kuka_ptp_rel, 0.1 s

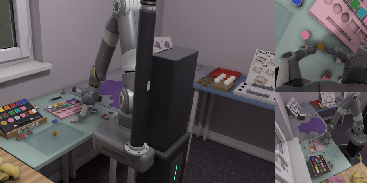R joints 39 20 17 138 35 11 -4, 472 -109 23, 31 9 -95, 50 -86 8, 27, tips 0 -26 158, 30 122 159, 0 24 160, -30 125 157. Torso joints 656. Base. Camera -504 877 756, 50 -78 -39, -83 -56 7

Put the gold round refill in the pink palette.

PTP_REL {A1 0.35, A2 0.43, A3 0.40, A4 -0.02, A5 0.30, A6 -0.50, A7 -0.17}
GRIP(26.6)
